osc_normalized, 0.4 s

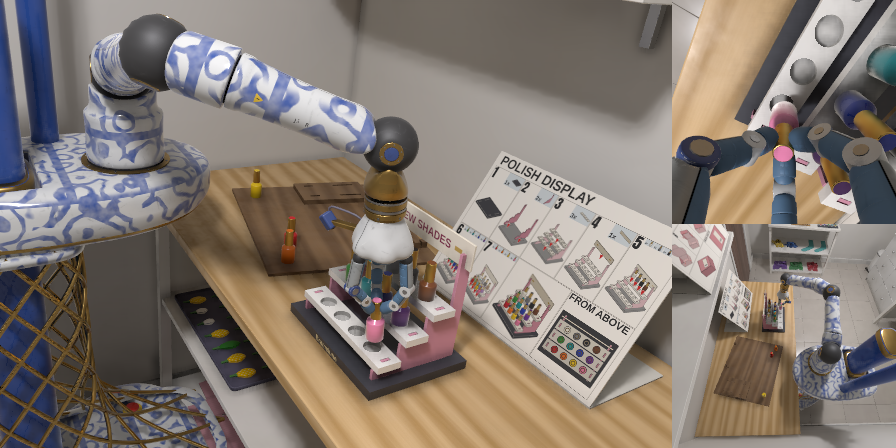R 299 -517 130, 7 0 -100, 100 1 7, 9, tips 0 -13 145, 11 6 145, -10 6 146. Base. Camera -201 -1143 626, 50 76 -42, 86 -51 10

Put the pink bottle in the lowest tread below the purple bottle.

[-0.001, -0.001, -0.056, 0.000, 0.000, 0.000, 0.81, 0.000, 0.000, 0.000, 0.000, 0.000, 0.000, 0.000, 0.000, 0.000, 0.000, 0.000, 0.000]
